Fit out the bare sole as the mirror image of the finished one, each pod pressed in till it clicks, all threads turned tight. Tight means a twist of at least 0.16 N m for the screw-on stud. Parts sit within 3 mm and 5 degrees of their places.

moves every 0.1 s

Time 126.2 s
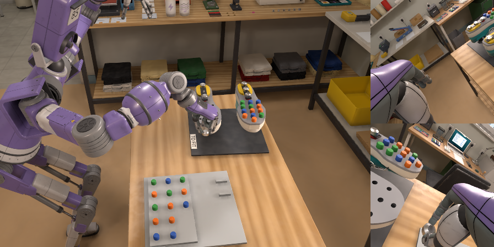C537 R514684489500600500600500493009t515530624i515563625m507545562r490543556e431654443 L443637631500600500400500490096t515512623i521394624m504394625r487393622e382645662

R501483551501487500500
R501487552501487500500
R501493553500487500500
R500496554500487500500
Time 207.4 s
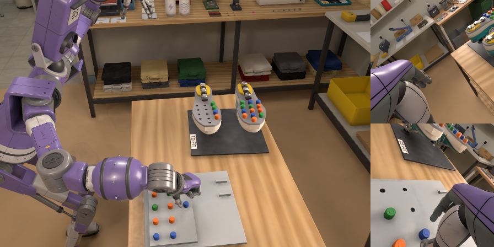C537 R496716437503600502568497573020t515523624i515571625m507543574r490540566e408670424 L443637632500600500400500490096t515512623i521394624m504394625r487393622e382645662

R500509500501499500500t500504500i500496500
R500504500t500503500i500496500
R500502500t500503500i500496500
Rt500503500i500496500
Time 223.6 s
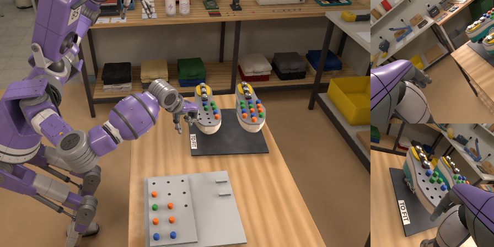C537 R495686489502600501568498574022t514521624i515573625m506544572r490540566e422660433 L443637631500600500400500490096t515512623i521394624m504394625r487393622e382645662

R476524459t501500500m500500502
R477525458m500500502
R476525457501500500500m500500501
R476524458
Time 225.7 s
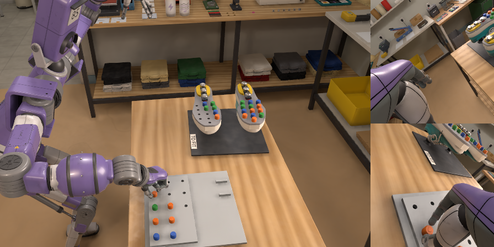C537 R470718448502600502567497574008t515530624i515562626m506544574r490540566e383665416 L443637631500600500400500490096t515512623i521394624m504394625r487393622e382645662

Rt499504500i500494500
Rt500499500i501494500
R500500500t501504498i501495498
Rt501510497i501491496m500500497r500500498
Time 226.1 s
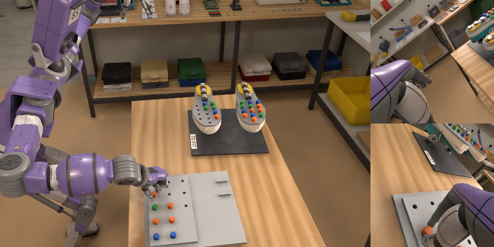C537 R470718448502600502567497574007t515530624i516559626m506544574r490540566e383665416 L443637632500600500400500490096t515512623i521394624m504394625r487393622e382645662

Rt502516495i502489495r500500497
Rt501514496i502489496m500500497
R500497500m500500497r500500497
R500493500m500500497r500500497
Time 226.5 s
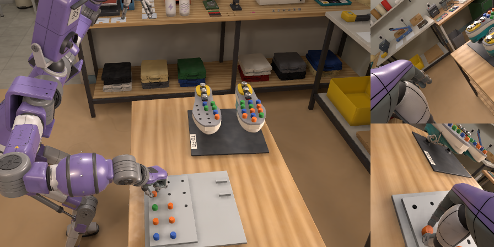C537 R470717448502600502567497574005t515531624i516559625m506544570r490541562e383665416 L443637631500600500400500490096t515512623i521394624m504394625r487393622e382645662

R500487500m500500497
R501482502m500500497r500500497
R510479515
R519479529m500500497r500501497
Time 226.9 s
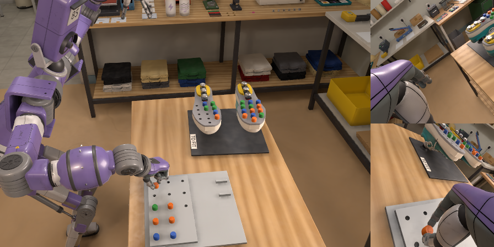C537 R473709452503600502567496574005t515531624i516559625m507544567r490541559e384665416 L443637631500600500400500490096t515512623i521394624m504394625r487393622e382645662

R523478535
R524477536m500500497r500501498e533500509 Le499500500
R524476537
R524476538
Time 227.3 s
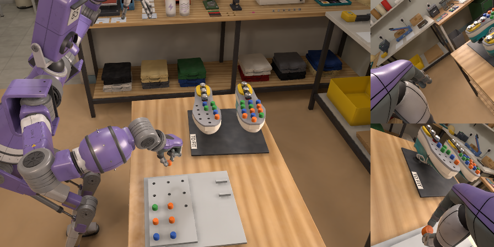C537 R484699468502600502567497574005t515531624i516559625m507544564r490542556e399665420 L443637631500600500400500490096t515512623i521394624m504394625r487393622e382645662

R524478537m500501499r500501499
R524477537
R524476537
R524476538e535489524
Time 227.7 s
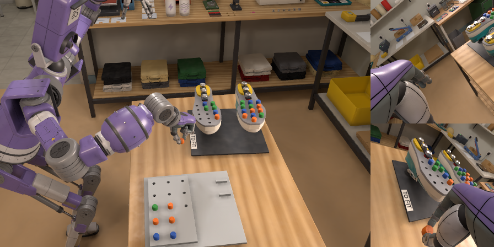C537 R495689484502600502567497574006t515531624i516559625m507545563r490543555e416663428 L443637631500600500400500490096t515512623i521394624m504394625r487393622e382645662

R524477536e531487525
R524477537
R525480538
R525484538
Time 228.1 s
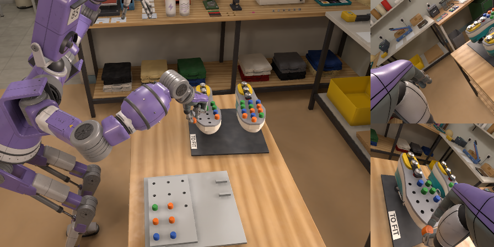C537 R505680501502600502567497574006t515531624i516559625m507545563r490543555e430658441 L443637632500600500400500490096t515512623i521394624m504394625r487393622e381644663

R525491540
R526497541
R523504535
R517508526e513497524
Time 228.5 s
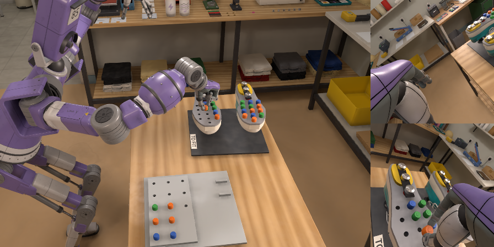C537 R516679517502600502567497574006t515531624i516559625m507545563r490543555e441655457 L443637632500600500400500490096t515512623i521394624m504394625r487393622e381644663

R509507514
R503502504
hold
hold
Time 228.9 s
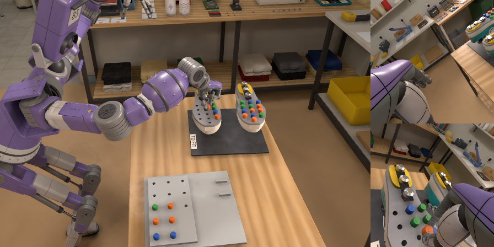C537 R518680519502600502567497574006t515531624i516559625m507545563r490543555e443655460 L443637631500600500400500490096t515512623i521394624m504394625r487393622e382645662

R499507499
R499513499t502513496
R499513499
R499509499
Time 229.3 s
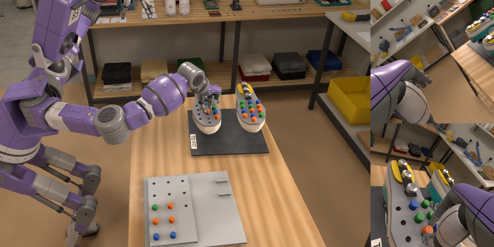C537 R517685519503600502567497574006t516531624i516559625m507545563r490543555e442657459 L443637631500600500400500490096t515512623i521394624m504394625r487393622e382645662

R500507500
R500505500
R500503500
hold
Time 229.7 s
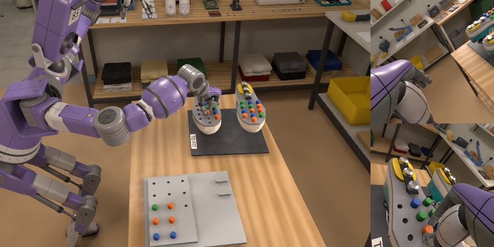C537 R517686519503600502567497574006t516532624i516559625m507545563r490543555e442658458 L443637632500600500400500490096t515512623i521394624m504394625r487393622e382645662

hold
R500503500t503522492i504479491m500499501r500500501
R500505500t505535484i507467483
R500509500t505538481i505463478
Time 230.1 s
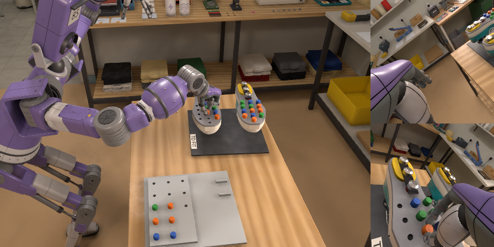C537 R517687519503600503567496574003t513533623i519559625m507544564r490543556e442658458 L443637631500600500400500490096t515512623i521394624m504394625r487393622e382645662

R499514500t507537481m500501500
R500518499t509538481m500501499
R501520499t508537481i507463478
R501521499499500502500r500500499
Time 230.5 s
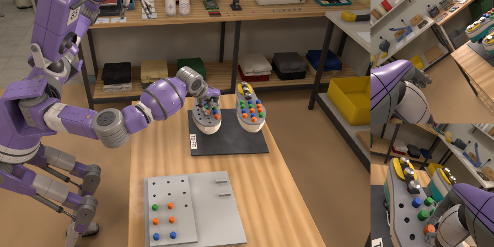C537 R517687519504600504567494574003t512534623i516559625m507545563r490543556e442659458 L442637631500600500400500490096t515512623i521394624m504394625r487393622e382645662

hold
hold
R502510499497500503500t506529488i505471485
R502501499496500504500t502510497i501489496
R502496499497500503500t500499500i500501500
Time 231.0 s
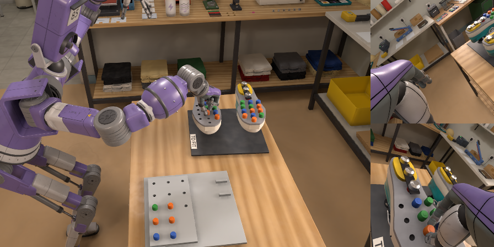C537 R517687519501600501568498574004t512533623i516559625m507545563r490543555e443658459 L443637632500600500400500490096t515512623i521394624m504394625r487393622e382645662

R501491497
R497483487t499499499i500501500
R493481475t500498500i500502500e491489484
R490487462t501494500i500506500m500500502r500499503
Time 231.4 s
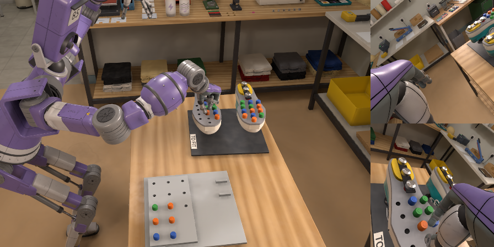C537 R516681513500600500568500573007t511532623i516561625m507545563r490543555e441655457 L443637632500600500400500490096t515512623i521394624m504394625r487393622e382645662

R487496452t502490501i499511500m500498506r500498506
R487504448501500500500t502491501m500500506r500497506
R487507448t502494501i499506500m500500506r500499506
R486512450m500500506r500500505
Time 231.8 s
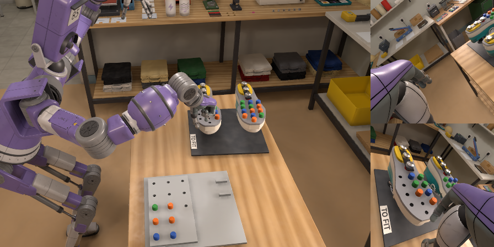C537 R510682491501600501568499573021t514522624i515572625m507545569r490540562e432658443 L443637631500600500400500490096t515512623i521394624m504394625r487393622e382645662

R487514452e476507474
R488517452500500500500e475507476
R487517451t501500500e475508478
R487517451e478509482
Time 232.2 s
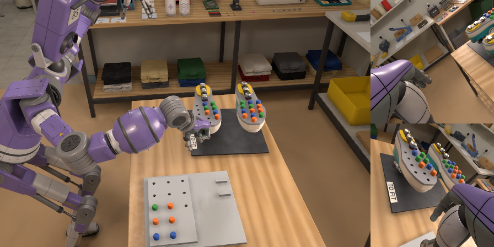C537 R504689470501600501568498573023t514521624i515573625m507544574r490540566e421662432 L443637632500600500400500490096t515512623i521394624m504394625r487393622e382645662

R488517451e480507485
R487518451500500500500e480506486
R487517451e481505488
R487517451e484505491
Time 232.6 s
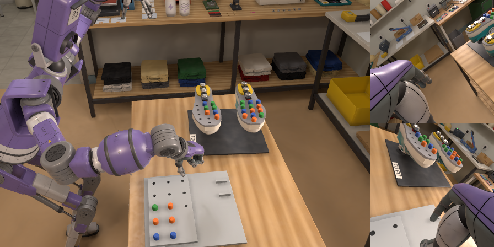C537 R498696448502600502568498573022t515521624i515573625m507544574r490540566e412665425 L443637631500600500400500490096t515512623i521394624m504394625r487393622e382645662

R487518452500500500500e487502492
R487517452e490501494
R488516451500500500500
R488517451
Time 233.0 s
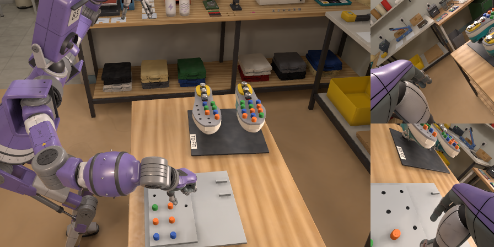C537 R492704427502600502568497574022t515521624i515573625m507544574r490540566e407666423 L443637631500600500400500490096t515512623i521394624m504394625r487393622e382645662

R487518453500500500500
R489518460
R492518470
R496511484
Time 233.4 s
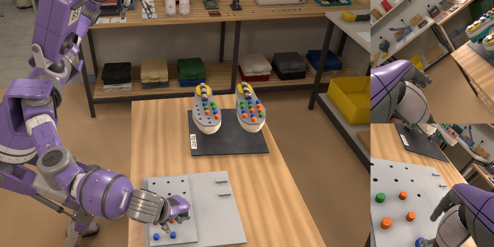C537 R487712409502600503568496574023t515521624i515573625m507544574r490540566e410668425 L443637631500600500400500490096t515512623i521394624m504394625r487393622e382645662

R499503495
hold
hold
R501508501t500502500i500498500
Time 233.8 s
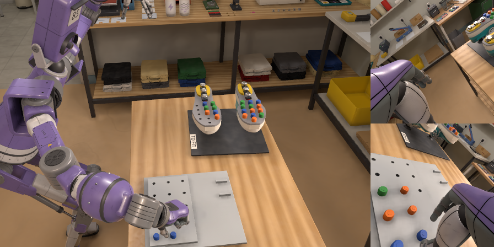C537 R487712408502600503568497574023t515521624i515573625m507544574r490540566e411668425 L443637632500600500400500490096t515512623i521394624m504394625r487393622e382645662

R500515501t500504500i500496500
R500514500i500496500
R500509499t500504500i500496500
Ri500496500
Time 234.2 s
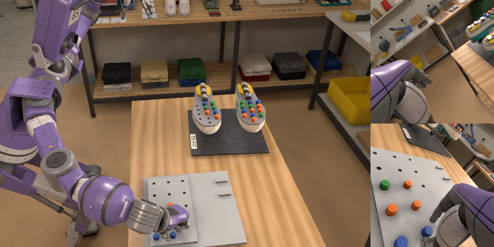C537 R487718408502600502568497574016t515525624i515569625m507544574r490540566e411670425 L443637631500600500400500490096t515512623i521394624m504394625r487393622e382645662

R500502500t500503500i500496500
Rt500503500i500495500
R500500500t500503500i500495500
Rt500503500i500495500
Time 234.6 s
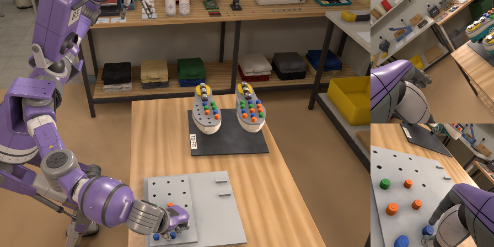C537 R487718408502600503568497574010t515528624i515563625m507544574r490540566e411670425 L443637631500600500400500490096t515512623i521394624m504394625r487393622e382645662

Rt500503500i501495500
Rt500503500i501495500
Rt500501500i500498500
Rt500506499i500494498m499500499r500500499
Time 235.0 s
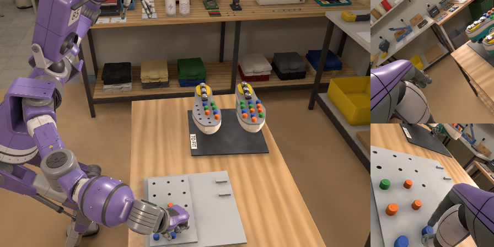C537 R487718408502600502568497574007t515530624i516560626m507544574r490540566e411670425 L443637632500600500400500490096t515512623i521394624m504394625r487393622e382645662

Rt501511497i502490496m500500497r500500497
Rt501513496i502488495
Rt501514496i502488496m500500497r500500497
Rm500500497r500500497
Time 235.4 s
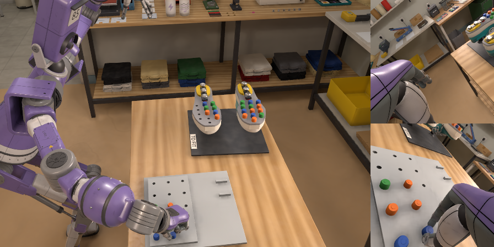C537 R487718408502600502568497574005t515531624i516559625m507544571r490540563e411670425 L443637631500600500400500490096t515512623i521394624m504394625r487393622e382645662

Rm500500497
Ri502487496m500500497r500500497
hold
R500497500m500500497r500501497
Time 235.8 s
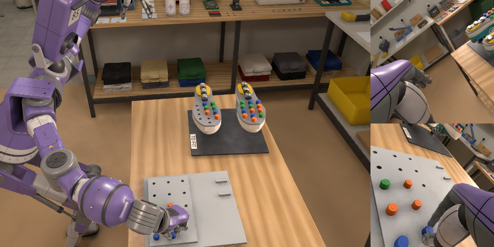C537 R487718408502600502568497574005t515531624i516559626m507544567r490541559e411670425 L443637632500600500400500490096t515512623i521394624m504394625r487393622e382645662

R500494500
R500488500
R501482503m500500497r500501499
R506481520
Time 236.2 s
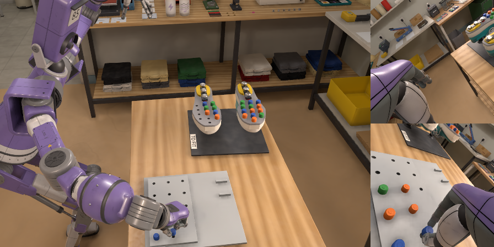C537 R487713408502600502568497574005t515531624i516558626m507544564r490542557e410669425 L443637631500600500400500490096t515512623i521394624m504394625r487393622e382645662

R511482538
R513483546
R514482549e497494499
R515481550501500499500e502492501
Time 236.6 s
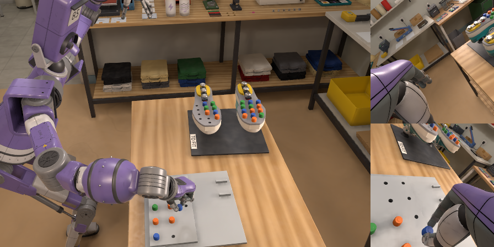C537 R492705427502600502568497574005t515531624i516558626m507544563r490542556e407667423 L443637631500600500400500490096t515512623i521394624m504394625r487393622e382645662

R515481550
R514482549
R514482548
R515481550
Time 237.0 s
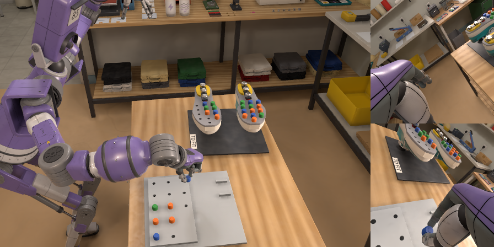C537 R499697448503600503568496574005t515531624i516558626m507544563r490542556e412665426 L443637631500600500400500490096t515512623i521394624m504394625r487393622e382645662

R515481550
R514481550
R514482549
R514483548e524489520
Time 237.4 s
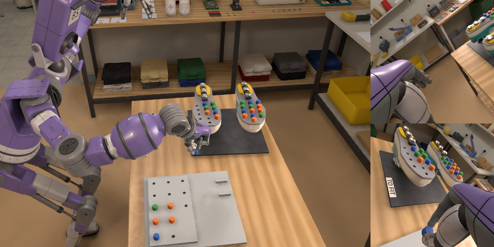C537 R506689471502600503568496574005t515531624i516558626m507544563r490542556e422663433 L443637632500600500400500490096t515512623i521394624m504394625r487393622e382645662

R514482548e523487522
R514481548
R514483549
R515486550
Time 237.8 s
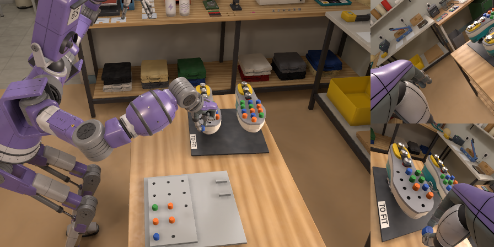C537 R512681492502600503568496573005t515531624i516558626m507544563r490542556e433658444 L443637632500600500400500490096t515512623i521394624m504394625r487393622e382644663

R514491549
R512499542e517494527
R510506533e512497521
R506505518
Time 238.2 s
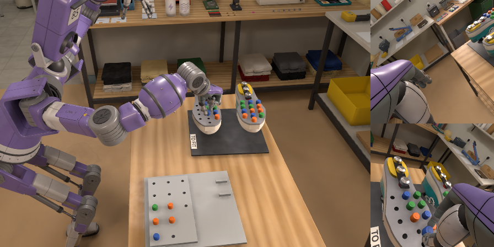C537 R518680511502600502568497573005t515531624i516558626m507544563r490542556e441655456 L443637632500600500400500490096t515512623i521394624m504394625r487393622e382645662

hold
hold
hold
R500507500
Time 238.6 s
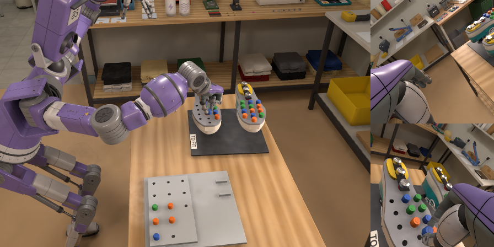C537 R518680512503600503568496573005t515531624i516558626m507544563r490542556e441655457 L443637631500600500400500490096t515512623i521394624m504394625r487393622e382645662

R500513500
R499513499
R499509499
R500507500
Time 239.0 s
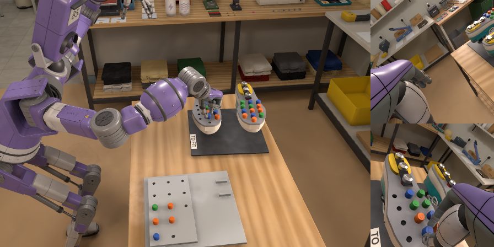C537 R518685512503600503568496573005t515531624i516558626m507544563r490542556e441658456 L443637631500600500400500490096t515512623i521394624m504394625r487393622e382645662

R500505501
R500503500
hold
hold
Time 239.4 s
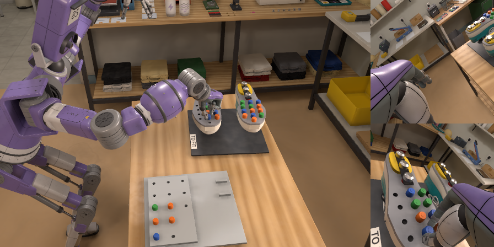C537 R518686512503600503568496574005t515531624i516558626m507544563r490542556e441658455 L443637632500600500400500490096t515512623i521394624m504394625r487393622e382645662

R500503500t503523492i504478491m500500501
R500506500t505535483i507467481
R500510500t506539480i508463478
R500515500t506540480i508462477r500501500
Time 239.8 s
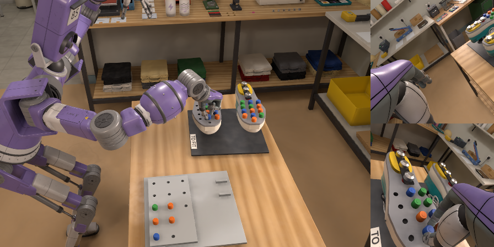C537 R518687512504600503568495573004t515532624i516558625m507544563r490542556e441659455 L443637631500600500400500490096t515512623i521394624m504394625r487393622e382645662

R501519500t506539480m500501499
R501522500t505539480
Rr500500499
R501521500
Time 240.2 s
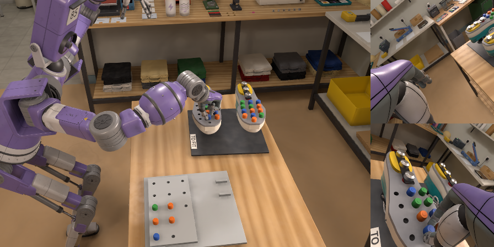C537 R518687512505600504568494573004t515533623i516558625m507545563r490543556e440660455 L442637631500600500400500490096t515512623i521394624m504394625r487393622e382645662

hold
hold
R501510500497500504500t503521492i504479491
R502501500496500505500t501500500i500499500
R501496501t500499500i499500500
